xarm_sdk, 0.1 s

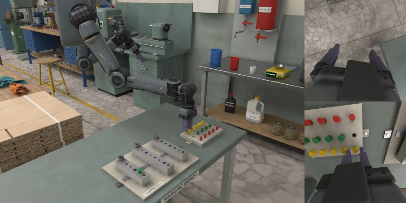R 494 -514 874, 0 0 -100, -82 -57 0, 28. L 430 202 1084, 57 0 -82, 0 -100 0, 94. Base. Camera 11 -1596 1526, 24 89 -39, 96 -27 -2
right.set_servo_cartesian([494.5, -514.5, 874.3, -179.9, -0.3, -55.6])
right.set_gripper_position(251)
left.set_servo_cartesian([429.8, 201.8, 1084.4, -179.9, -34.4, 0.2])
left.set_gripper_position(850)
base.move(0.0, 0.0, 0.0)

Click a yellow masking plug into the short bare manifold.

right.set_servo_cartesian([493.4, -514.7, 862.8, -179.9, -0.3, -55.6])
left.set_servo_cartesian([429.7, 202.1, 1084.5, -179.9, -34.4, 0.2])
